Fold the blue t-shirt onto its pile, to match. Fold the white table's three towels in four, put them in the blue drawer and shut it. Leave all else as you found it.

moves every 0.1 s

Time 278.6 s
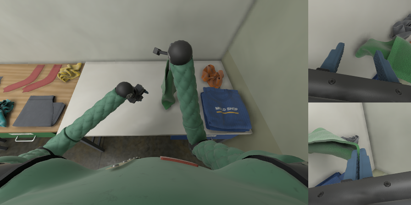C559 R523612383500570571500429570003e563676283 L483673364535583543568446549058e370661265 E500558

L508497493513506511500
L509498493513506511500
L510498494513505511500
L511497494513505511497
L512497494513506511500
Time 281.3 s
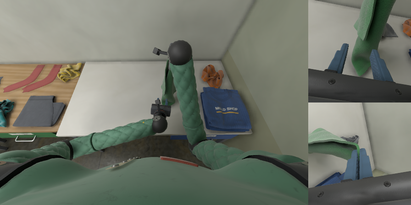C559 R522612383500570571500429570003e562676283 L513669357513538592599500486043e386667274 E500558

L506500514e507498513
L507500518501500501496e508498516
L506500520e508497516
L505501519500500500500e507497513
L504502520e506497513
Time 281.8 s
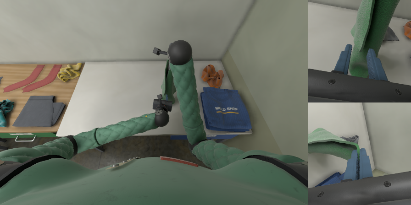C559 R522612383500570571500429570003e562676283 L516670366512537592599500487030e390666280 E500558

L503503518e505497512
L501504514
L501503510
L501502505
hold
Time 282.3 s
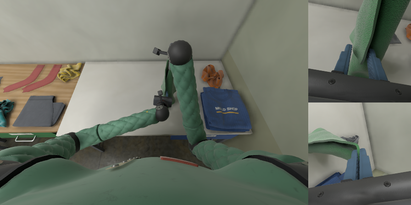C559 R522612383500570571500429570003e562676283 L516672373512537592599500487030e391665283 E500558

hold
L500498499
hold
hold
L500499499500500500487
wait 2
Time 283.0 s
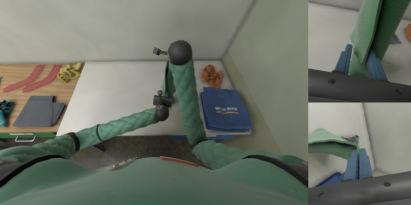C559 R522612383500570571500429570003e562676283 L516672373512537592599500487019e391665283 E500558

hold
L501499499500500500492
hold
L501498499500500500497
hold
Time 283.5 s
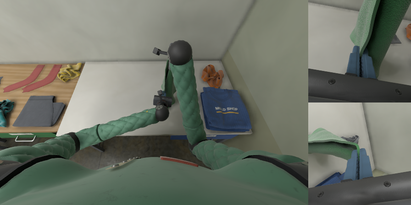C559 R522612383500570571500429570003e562676283 L516672373513538592599500487004e391665283 E500558

hold
hold
hold
hold
hold
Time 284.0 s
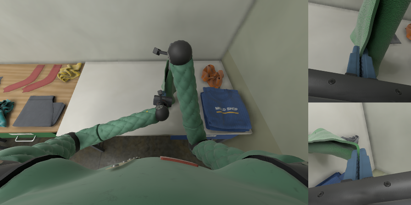C559 R522612383500570571500429570003e562676283 L516672373513538592599500487004e391665283 E500558

hold
hold
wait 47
R498497500499499501500 L493496501500501502500
R496495503499498502500 L485493503499503505500
R492492506499497503500 L475488507498505508500e472480514
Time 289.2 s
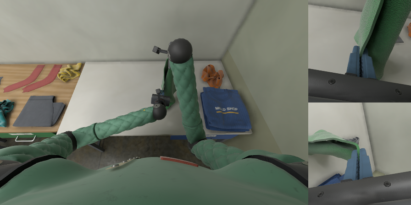C559 R521611384497571570500430571003e561675284 L512670375513539591599504484004e388663284 E500558

R489491507499497504500 L468485509498506510500e465473517
R488491508499496504500 L464483510498506510500e461470516
R488492507500496504500 L465484509498506510500e463469514
R488492507500496505500 L465482509498507511500e463467514
R489492507499496505500 L466481509498507511500e463465513
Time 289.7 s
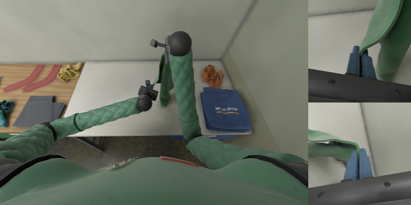C559 R515608389486571569500430572003e555673288 L494662380516545588593522472004e369648291 E500558

R489493507499496504500 L467482510497507511500e465465512
R488493507499496504500 L467481510497507511500e467463511
R488494508499496504500 L466481510498506511500e468462509
R488494508499496505500 L467480510498506511500
R487494507500496505500 L467480510498507511500
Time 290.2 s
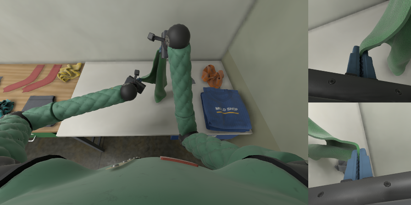C559 R508605393476571566500432573003e549671292 L476653385517552583584538460003e351629295 E500558

R487494507500496504500 L468480510497507511500
R486494507499496504500e485495508 L467479510497507511500
R486495507499496505500 L468478510498507511500
R486496507499496505500 L468478510498506511500e476461501
R486496507499496504500 L469478511498506511500
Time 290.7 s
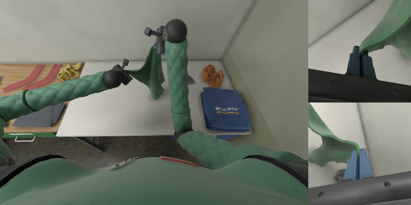C559 R500603398466569563500433574003e543669295 L458642391515559579569551448003e337609295 E500558

R485496507499496504500 L469478511497507511500
R484496507500497505500 L469477511497507511500
R484496507500496505500e499495509 L469476510498507511500
R484497507499496505500e510495514 L469476510498507511500
R484498507499496504500e506494513 L470476511497507512500
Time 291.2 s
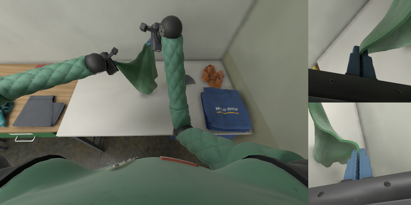C559 R491602402456567560501434575003e542666298 L441631397513566574551560438003e328591292 E500558

R483498507499496505500 L471476512497507512500
R481497507499496505500 L470475511498507511500
R481497507499496505500e500494510 L469475510498507511500
R480497507500495505500e511493514 L469474511497507512500
R481498507499495505500e506494512 L471473512497507512500
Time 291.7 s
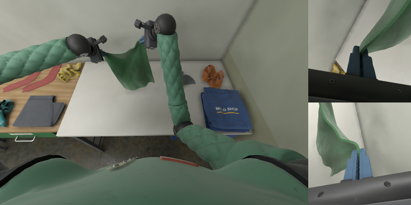C559 R480602407446564555500434576003e543664302 L425618403508572569529565429003e322577288 E500558

R481499507499496505500e492494508 L472473512498507512500
R479498507499496505500e485494506 L472473512498507512500
R477498507499496505500e484493505 L471472511498507512500
R478499507499496504500 L472473511497507512500
R482499505500496504500e494494507 L478477509498506510500
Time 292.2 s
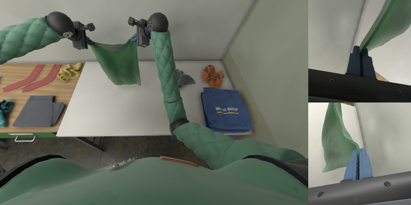C559 R468602411437560550499436577003e537662304 L409605410501576565506565424003e319567286 E500558

R487499503500497503500e502496508 L486483506499504507500
R495499501e503496507 L494490503
Re500497505 L500495500500501501500
hold
hold
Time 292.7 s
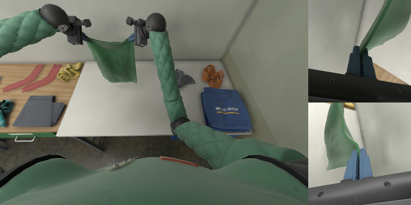C559 R466602412435559549499436577003e538661306 L406602411500576565500565424003e318565286 E500558

hold
R501498499
L501498499
R502497499
hold
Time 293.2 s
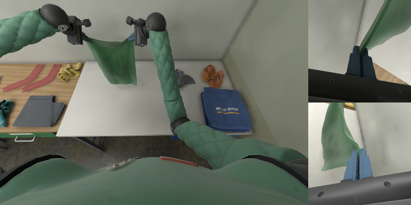C559 R466602412435559549499436577003e538661306 L406602411500576565501565424003e319565286 E500558

hold
hold
B500501500
B502507500
B504517500
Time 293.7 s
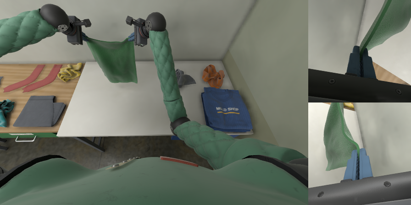C559 R465602412435558549500436577003e538661306 L406602411499576565500565424003e318565286 E500558

B507526499
B508533499
B509537500
B510539500
B510538500
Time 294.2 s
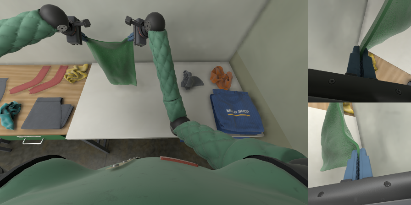C559 R465602412436559549499436577003e541660305 L406603411500576565501565424003e321565284 E500558

B508533500
B507527500
B505518500
hold
hold
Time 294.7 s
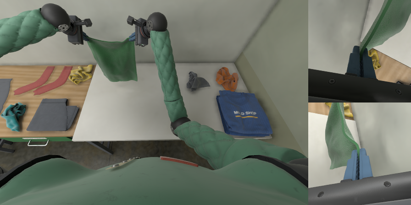C559 R467602412435559549499436577003e541661305 L408602411500576565501565424003e321565286 E500558

hold
hold
hold
hold
R499499499 L499499499
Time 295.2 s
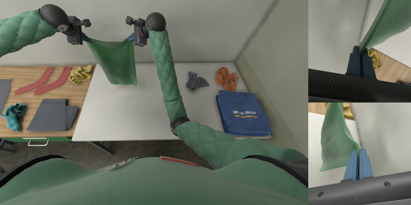C559 R465602412435559549499436577003e538661306 L406602411500576565501565424003e318565285 E500558

hold
hold
hold
hold
hold
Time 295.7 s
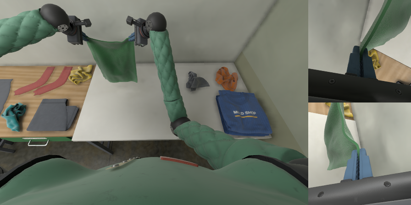C559 R466602412435559549499436577003e538661306 L407602411499576565501565424003e318565286 E500558

hold
hold
hold
hold
hold
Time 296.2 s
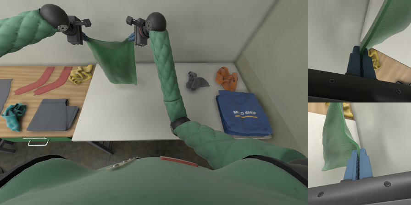C559 R466602412435559549499436577003e539661306 L406602411500576565501565424003e319565285 E500558

hold
hold
hold
hold
hold
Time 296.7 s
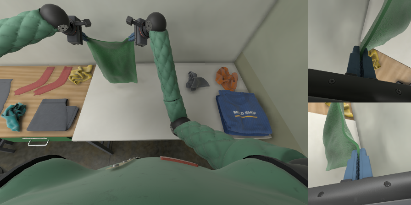C559 R466602412435559549499436577003e538661306 L406602411500576565501565424003e319565286 E500558

hold
hold
hold
hold
hold
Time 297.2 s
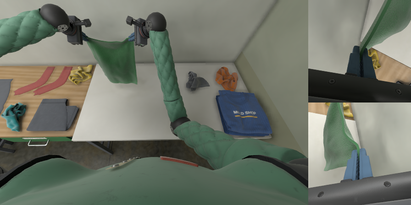C559 R466602412435559549499436577003e538661306 L406602411500576565501565424003e319565286 E500558

hold
hold
hold
hold
hold
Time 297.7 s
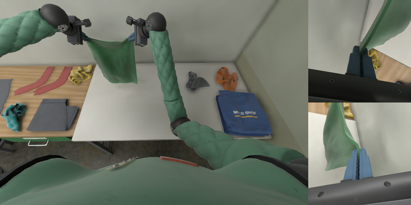C559 R466602412435559549499436577003e538661306 L406602411500576565501565424003e319565286 E500558

hold
hold
hold
hold
hold
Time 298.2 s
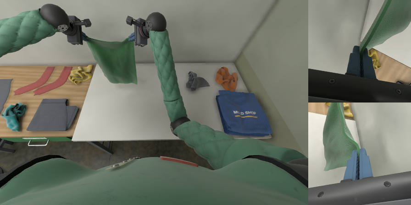C559 R466602412435559549499436577003e538661306 L406602411500576565501565424003e319565286 E500558

hold
hold
hold
hold
hold
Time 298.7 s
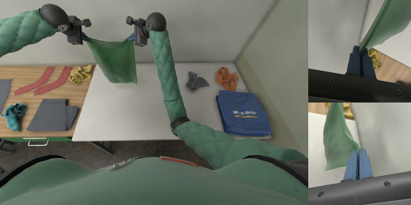C559 R466602412435559549499436577003e538661306 L406602411500576565501565424003e319565286 E500558

hold
hold
hold
R499498506 L499498506
R497499515 L495498515
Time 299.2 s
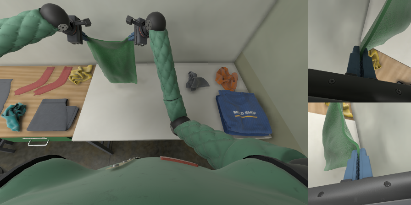C559 R465602414435559549499436577003e538660307 L406602413499576565501565424003e319565286 E500558

R493500526 L490500526
R491501532e492484519 L487501532
R489502534e490482520 L485503535
R489504534e491483519 L485504535
R490507532e492484518 L484507532
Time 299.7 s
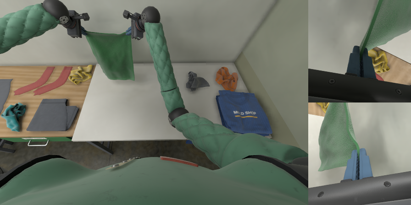C559 R459604431435559548499436577003e536653315 L398605430500577564501564423003e323567292 E500558

R490511528 L485510528500500500500
R491519521 L488519521
R494527511 L491527511
R499532497 L496531496
R501533485e500515481 L500532484
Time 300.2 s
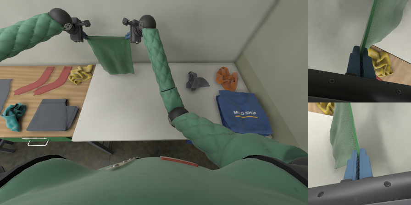C559 R456618437435559549499436577003e535653314 L393618436500577564501564423003e325571294 E500558

R502531477e500518476 L501530477
R502529473e501518476 L501529474
R502527471e503517475 L501526471
R502526468e503517474 L501525468
R502522467e503516474 L501522467
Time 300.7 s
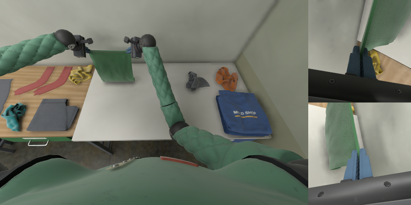C559 R456633423435559549499436577003e537664299 L393633423500576564501564424003e321574286 E500558

R502521466e503516472 L502521466
R501519466e510514476 L501519466
R501520465e525513482 L501520465
R502522467e525513482 L501521466
R502522468500500500500e514512476 L502522467
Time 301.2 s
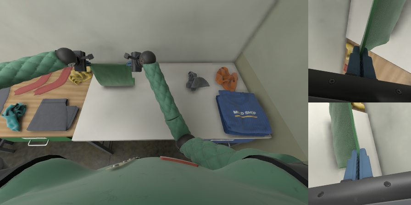C559 R456644406435559549500436577003e546673285 L393645406500576565501565424003e316575276 E500558

R501523467501500500500e507512471 L500522467501500500500
R501522466e506512469 L500522467
R501523466e506511469 L500522466501500500500
R501522468501500500500e505509470 L501522468
R502523468e506508469 L501523468501500501500
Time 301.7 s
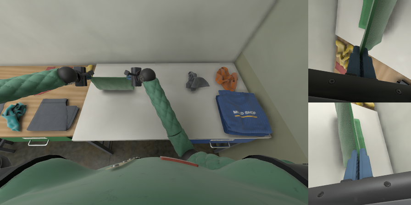C559 R456657390435558550499434575003e551680267 L393658389500575566501566425003e313575266 E500558

R502522468501500500500e506508469 L502522468
R502523469501500500500e506507469 L501522468501500500500
R501523469501500500500e506506469 L501523468502500500500
R501523468501500500500e507505469 L501524468
R502524469502500500500e507504468 L501524469502500500500
